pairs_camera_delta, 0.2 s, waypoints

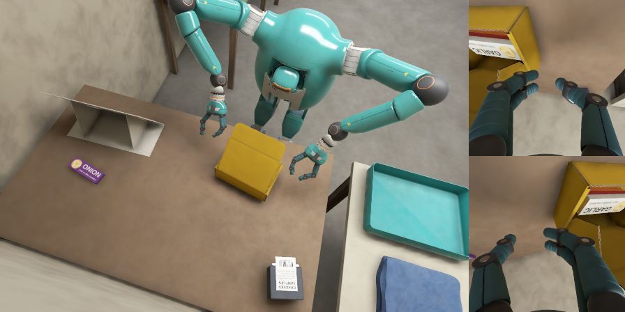R -87 -97 1189, -10 92 37, 94 22 -28, 46, tips 0 -60 148, 12 3 143, -12 3 143. L 260 74 1116, -54 71 46, 77 63 -7, 26, tips 0 22 145, 12 -21 147, -12 -21 146. Base. Camera 1146, 5 -47 -88

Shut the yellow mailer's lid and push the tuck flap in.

R: grip=+13 thumb thumb_x=+0 thumb_y=-14 thumb_z=-2 index index_x=+0 index_y=+0 index_z=+0 middle middle_x=+0 middle_y=+0 middle_z=+0 | L: grip=+1 thumb thumb_x=+0 thumb_y=+0 thumb_z=+0 index index_x=+0 index_y=+1 index_z=+0 middle middle_x=+0 middle_y=+1 middle_z=+0 | base forward=+0 left=+0 turn_left=+0.0
